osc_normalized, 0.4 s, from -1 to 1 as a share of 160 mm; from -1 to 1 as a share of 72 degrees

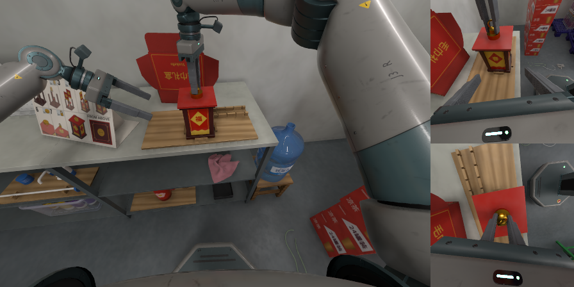R 680 57 1070, 0 0 -100, -97 25 0, 27. L 608 237 1043, 23 -73 -64, -96 -29 0, 128. Base. Camera 134 0 1350, 67 -2 -74, -3 -100 0

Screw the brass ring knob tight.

[0.002, 0.002, -0.001, 0.000, 0.000, -0.019, 1.00, 0.000, 0.000, 0.000, 0.000, 0.000, 0.000, -1.00, 0.000, 0.000, 0.000]
